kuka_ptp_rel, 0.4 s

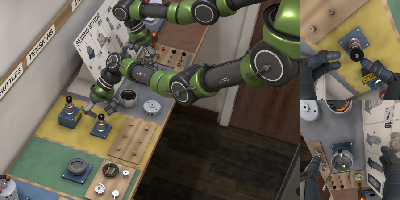R joints 2 47 29 -1 -116 -2, 637 -243 127, 0 0 -100, 100 0 0, 126, tips 0 -75 146, 12 74 147, -12 74 147. L joints -23 37 37 -42 -69 -90, 655 52 68, -1 0 -100, 60 80 0, 37, tips 0 29 131, 12 -25 131, -12 -25 130. Torso joints 816. Camera 63 1218 1441, 24 -67 -70, -92 -39 7

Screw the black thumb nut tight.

R: PTP_REL {A1 0.10, A2 0.28, A3 -0.63, A4 -0.02, A5 0.32, A6 -0.11}
L: PTP_REL {A1 0.62, A2 2.59, A3 -4.89, A4 0.33, A5 -5.53, A6 10.10}
L: GRIP(34.9)
L: SET_thumb({thumb_x 0.0, thumb_y -1.4, thumb_z 0.0})
